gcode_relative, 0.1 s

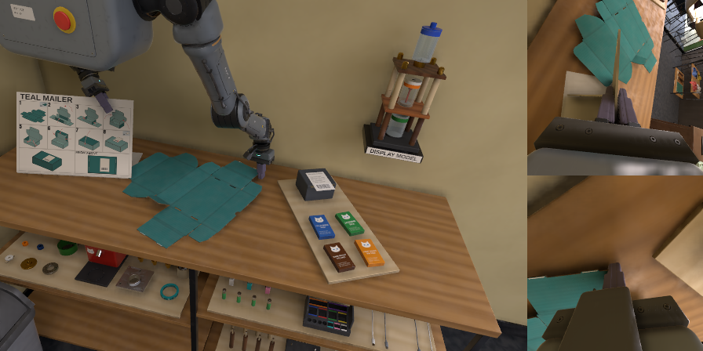R 480 -358 15, -1 -10 -99, -21 -97 10, 0. L 362 238 230, -24 -66 -71, -87 -18 46, 10. Base. Camera -681 -597 836, 81 16 -57, 26 -96 10

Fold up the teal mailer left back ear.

T1 G91 G1 X0.0 Y0.0 Z0.0 A0.0 B0.0 C0.0 S0.1
T2 G91 G1 X0.0 Y0.0 Z0.0 A0.0 B0.0 C0.0 S0.0
